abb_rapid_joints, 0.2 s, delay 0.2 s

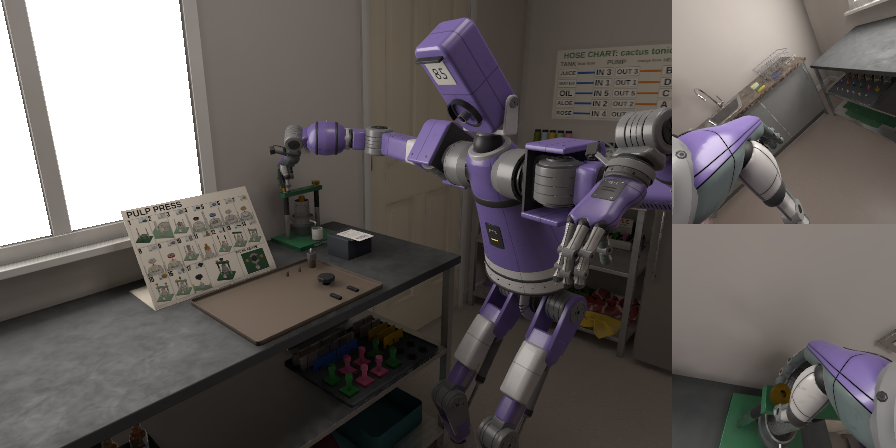R joints 58 95 -31 66 58 -80 72, 322 -768 223, 0 -1 -100, -12 -99 1, 22, tips 11 26 124, 24 64 125, 7 64 125, -10 41 61. L joints 114 113 -60 122 96 -78 17, 328 453 322, 0 0 -100, -100 -9 0, 96, tips 15 12 123, 21 -106 124, 4 -106 125, -13 -107 122. Torso joints 432. Base. Camera 980 882 611, -44 -85 -29, -88 47 -3
T_ROB_R: MoveAbsJ [58.2,95.3,-31.2,65.6,58.1,-80.5,72.0], vmax, fine, tool0;
T_ROB_R: g_MoveTo 22.3;
T_ROB_R: Set_thumb [11.1,26.5,123.9];
T_ROB_R: Set_index [24.2,63.9,124.7];
T_ROB_R: Set_middle [6.6,63.6,124.7];
T_ROB_R: Set_ring [-10.0,40.7,60.5];
T_ROB_L: MoveAbsJ [114.2,113.5,-59.6,122.4,96.3,-78.3,16.6], vmax, fine, tool0;
T_ROB_L: g_MoveTo 96.0;
T_ROB_L: Set_thumb [15.1,12.0,123.1];
T_ROB_L: Set_index [21.1,-105.7,124.2];
T_ROB_L: Set_middle [4.0,-106.2,125.3];
T_ROB_L: Set_ring [-12.5,-106.9,121.5];
Set_torso [431.7];
Set_base [0.0,0.0,0.0];

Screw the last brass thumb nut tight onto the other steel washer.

T_ROB_R: MoveAbsJ [70.8,79.2,-19.3,55.0,30.4,-99.7,76.0], vmax, fine, tool0;
T_ROB_R: g_MoveTo 26.3;
T_ROB_R: Set_thumb [12.6,25.6,123.4];
T_ROB_R: Set_index [23.9,67.6,124.5];
T_ROB_R: Set_middle [6.1,67.3,124.1];
T_ROB_R: Set_ring [-10.0,40.7,62.7];
T_ROB_L: MoveAbsJ [114.4,113.8,-59.6,122.6,96.5,-78.2,16.5], vmax, fine, tool0;
Set_base [0.1,-0.1,0.0];
